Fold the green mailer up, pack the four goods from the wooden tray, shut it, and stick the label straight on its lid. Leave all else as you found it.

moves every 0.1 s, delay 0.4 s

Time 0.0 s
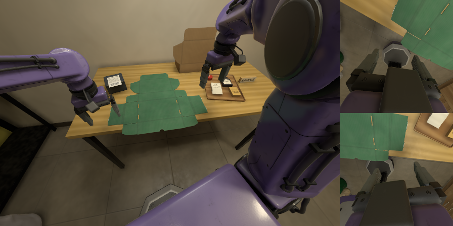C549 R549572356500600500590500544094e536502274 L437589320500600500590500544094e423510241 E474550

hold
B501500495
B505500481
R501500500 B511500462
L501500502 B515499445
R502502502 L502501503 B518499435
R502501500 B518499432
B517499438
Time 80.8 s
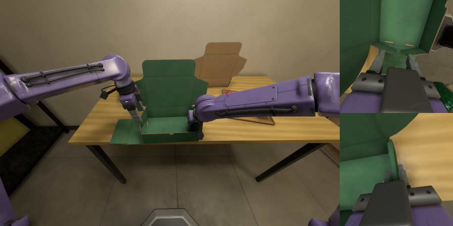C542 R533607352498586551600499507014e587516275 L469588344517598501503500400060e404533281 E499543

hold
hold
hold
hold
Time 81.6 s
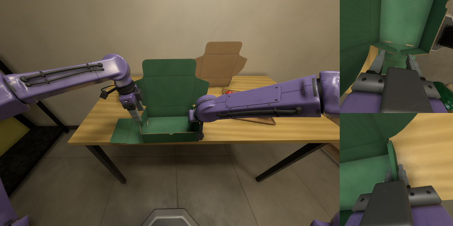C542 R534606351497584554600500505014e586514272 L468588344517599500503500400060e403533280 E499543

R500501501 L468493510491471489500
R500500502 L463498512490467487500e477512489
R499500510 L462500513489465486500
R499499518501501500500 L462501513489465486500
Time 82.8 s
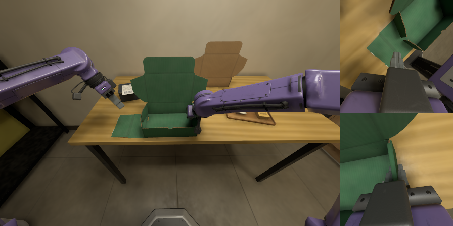C542 R533606359498585553600500503013e585517277 L446582350543590500564469429000e392537272 E499543

L470530500482469493500
L476537500484473494500
L494543500489481496500
L513544500
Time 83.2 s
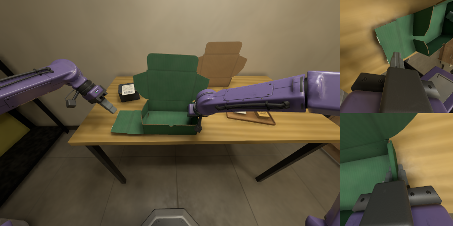C542 R533606360493584554600507502013e588518277 L435589350551586499580452464000e387540269 E499543

R500500501501500499500 L521529500
R500500501501500497500 L519509500
R500500501501500494500 L515485500
R499500501501500493500 L516467500
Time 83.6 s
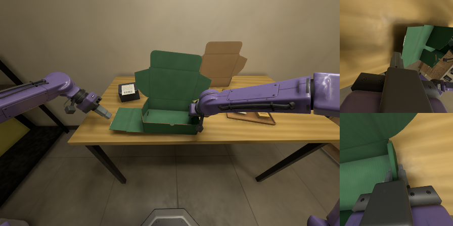C542 R534605360489584554599511503013e590519277 L428599350557582501582443498000e384545267 E499543

R499501500501500493500 L521456500
R498502500501500494500 L529451501
R498503500501500496500 L537450501e515480504
L540454501
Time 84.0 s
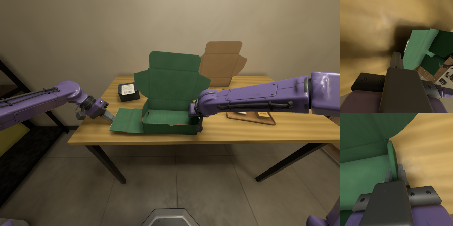C542 R533605360492584554600509502013e588519277 L433605350557582501582443502000e384545269 E499543

L532467500
R500503501
L508491500
hold
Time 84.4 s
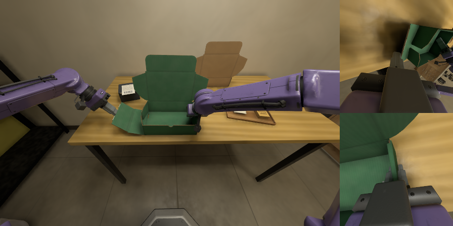C542 R533606360498585553600501502013e584517278 L441592351557582502582443502000e388539269 E499543

hold
hold
L500505504504497506540
L501509507509495513540
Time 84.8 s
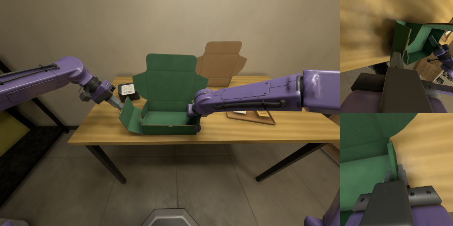C542 R533606360496585553600503503013e585518278 L448584351557582502582443502000e391536270 E499543

L515503509513493520540
L531493509515493524527
L545488508515494526500
L550489508514495526500e557457503
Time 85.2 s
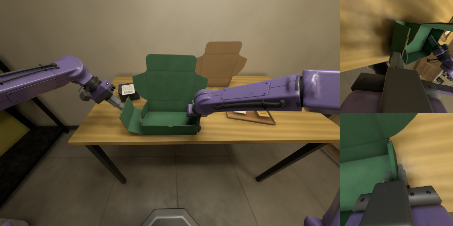C542 R533606360497585553600502503013e585518278 L448583351556583502583444502009e391535270 E499543

L549496507512496525500e561463506
L546503506511497524500e563470507
L540512505510498522500
L534518505510499519500
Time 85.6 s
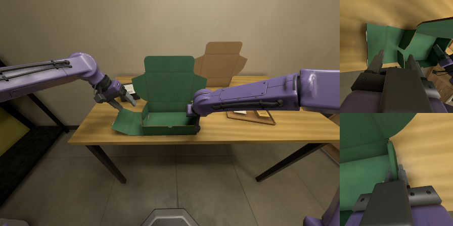C542 R533606360499585553600500502013e584517278 L455583353536592518593464501066e399526269 E499543

L524525505510500515500
L516530505510500512500
L507536504508500508500
L501541504506500504500
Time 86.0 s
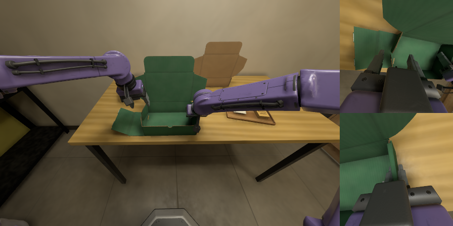C542 R533606360498584554600500502013e583517278 L470583355510595530599489502066e418515271 E499543

L494546506502500499500e503509513
L490548508500500495500e492514519
L490547508497500494500e488516520
R499504505499500500500 L499504505499500500500
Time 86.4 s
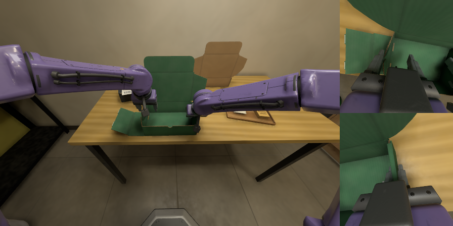C542 R533606360498584554600500503013e583517278 L476591357496592539600504502066e431512272 E499543

L501505505
L503504504
hold
L501504502
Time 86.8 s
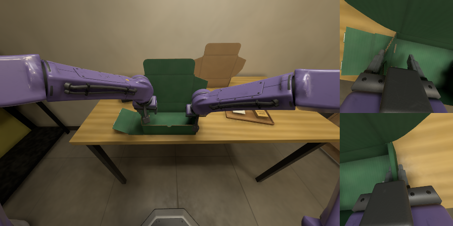C542 R533606362501584554600499500013e581518282 L474596360494589546600506502067e432513275 E499543

R498502501 L500504502499501496528
L498493501498504497500
L495476499496509499500
L492468497494518501500
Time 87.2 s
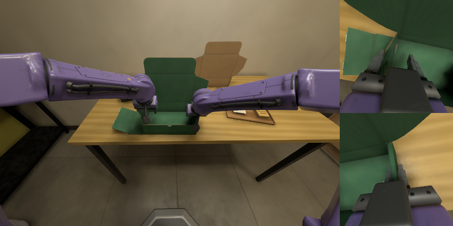C542 R533606361500585553600500500013e582517279 L475595359491589545600509503066e435512272 E499543

L489473494491527502500e455512503
R500502500 L486486493488534503500e453520509
L484494492487537504500e456524512
L484497492487538504500e464525513
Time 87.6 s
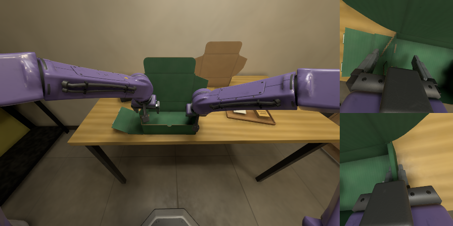C542 R533606361500585553600500500013e582517278 L474594358495590544600506500094e432512271 E499543

R501502500 L485497490487539504500e470524513
L485498492489539504500e476523512
L485500494491540503500e479522512
L485501496493540502500e482522511
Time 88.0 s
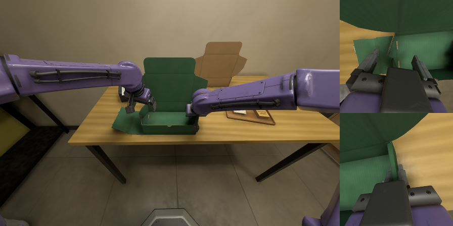C542 R533606361500585553600500500013e582517278 L471587356504594534595508468094e419517273 E499543

L486502498495541501500e484522511
L487502500496541501500e486522511
L487503500497541500500
L487503501497541500500
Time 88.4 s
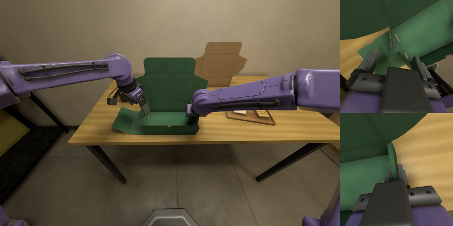C542 R533606361500585553600500500013e582517278 L466586354512598518569505428094e408526277 E499543

L486504501497540500500
L489503500498532500500
L493502500499520500500
hold
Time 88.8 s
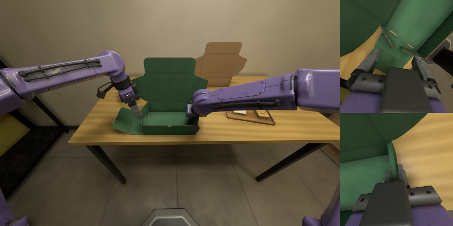C542 R533606361500585553600500500013e582517278 L462587353516598508537502407094e405531280 E499543

hold
hold
hold
L504521500500500503500
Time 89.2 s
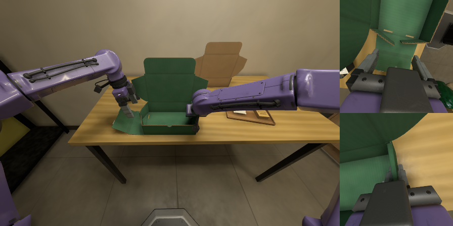C542 R533606361500585553600500500013e582517278 L458588353517598500502499400094e404535282 E499543

L511539500501499506500
L527544500500500508500e518507517
L545535500500500507500
L559519499
L565509496498500503500
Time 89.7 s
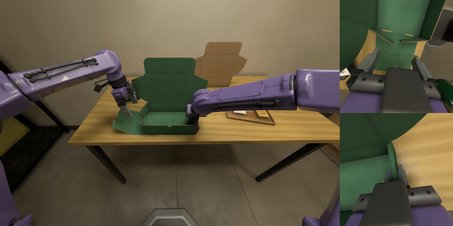C542 R533606361500585553600500500013e582517278 L458589353517599499499499400094e404536283 E499543

L554503491496500501500
L538502487494500500500
L519501488495500500500
L508500495498500499500
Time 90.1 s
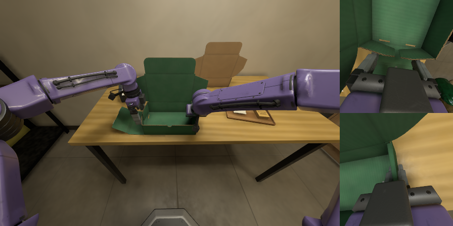C542 R533606361500585553600500500013e582517278 L469600353509600499499499400094e411537288 E499543

L503499511507500500500
L501498526515499500500e497501499
L500498527516499500500e496500498
L497499519
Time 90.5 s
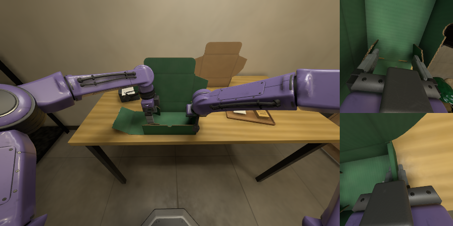C542 R533606361500585553600500500013e582517278 L482601350508600494499494400094e421536292 E499543

L480496503502500499500
L461491492495500499500
L441483489492501495500
L435477491493501491500e450506477
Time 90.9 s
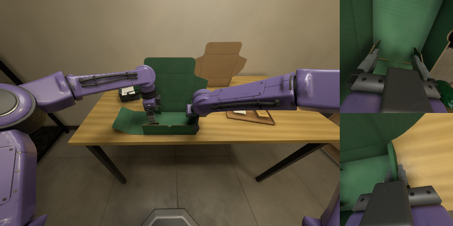C542 R533606361500585553600500500013e582517278 L483601355508600504500504400094e421535292 E499543

L448479495e459508481
L469487498497500494500e475506488
Le490503495
hold
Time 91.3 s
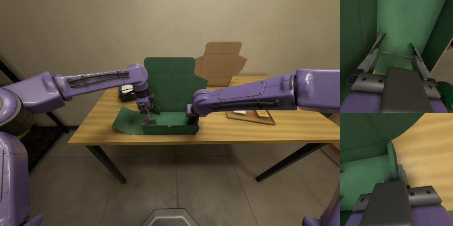C542 R533606361500585553600500500013e582517278 L472597354511599503500503400094e411535287 E499543

L499500500500500500500
hold
L500500500
L499499500499498499460
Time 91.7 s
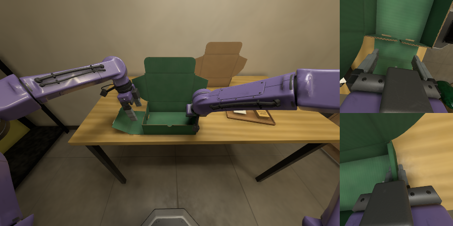C542 R533606361500585553600500500013e582517278 L462593353517598500500500400094e405537284 E499543

L490493500496486496460
L478487500492473492460
L469481501490462488460
L464480501488457487460
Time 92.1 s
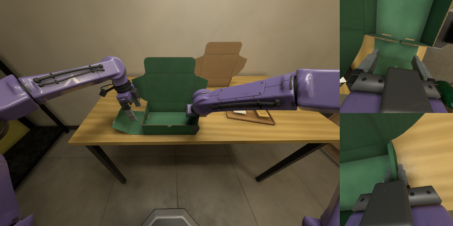C542 R533606361500585553600500500013e582517278 L461593353517598500500500400094e404537284 E499543

L464485501486455487487e478502481
L464492500483455489500e481504484
L465499500481455490500
L465503500479455491500
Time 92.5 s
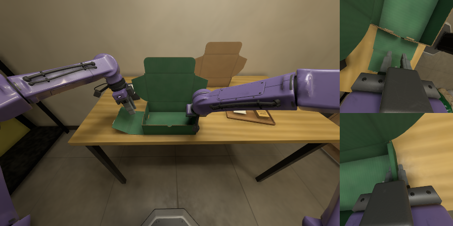C542 R533606361500585553600500500013e582517278 L457590353524597499520494402014e401536281 E499543

L466505500478456491500
L466506500478456491500
L466508501478456491500
L467513501479458491500
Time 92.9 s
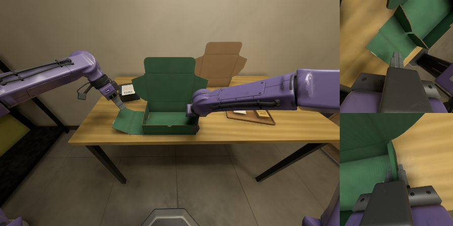C542 R533606361500585553600500500013e582517278 L446586353537593498561474425000e395537276 E499543

L472533501484469490500e483519493
L482552501490481491500e482527498
L502554500495491493500e488524503
L521539500
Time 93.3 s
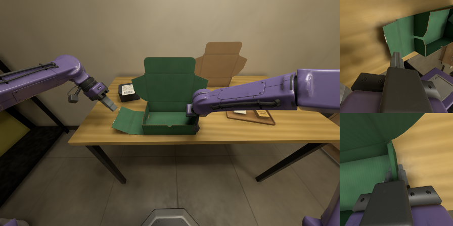C542 R533606361500585553600500500013e582517278 L435588353547588497583455468000e392538272 E499543

L537514500
L544494500
L544479500
L541470500
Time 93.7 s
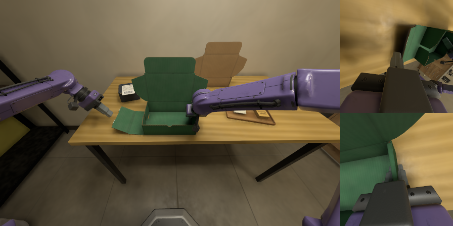C542 R533606361500585553600500500013e583517278 L429602353557582499582443500000e387545272 E499543

L538467500
L534468500
L533471500
L528476500
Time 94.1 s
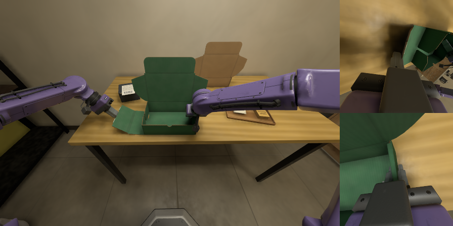C542 R533606361500585553600500500013e582517278 L440602353557582500582443500000e389542273 E499543

L519483500
L511491500
hold
hold
